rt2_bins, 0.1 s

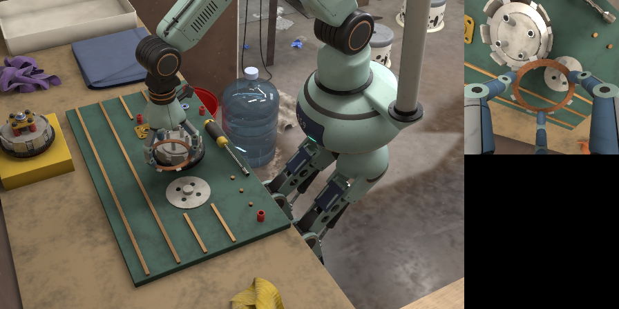R 512 92 124, 0 1 -100, 2 100 1, 94, tips 0 -54 147, 49 27 147, -48 27 147. Base. Camera 785 989 940, -33 -67 -67, -90 44 0

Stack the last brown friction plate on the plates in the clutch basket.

0 119 113 128 128 128 128 112 128 128 128 128 128 128 128 128 128 128 128 128
